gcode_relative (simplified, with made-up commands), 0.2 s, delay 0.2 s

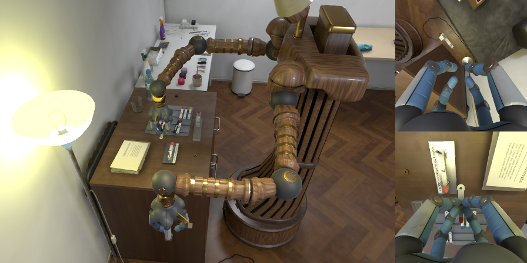R 680 162 959, -1 1 -100, 73 -68 -1, 12, tips 0 -15 177, 16 1 177, 1 16 177, -16 -1 177. L 502 780 1018, 0 0 -100, -17 99 0, 33, tips 0 26 179, 26 0 179, 0 -26 178, -27 0 179. Base. Camera 311 1361 2062, 10 -74 -67, -99 -14 0

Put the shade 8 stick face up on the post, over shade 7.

T1 G91 G1 X-16.1 Y18.0 Z-3.3 A0.1 B0.5 C0.3 S0.0
T2 G91 G1 X0.0 Y0.0 Z0.0 A0.0 B0.0 C0.0 S32.9
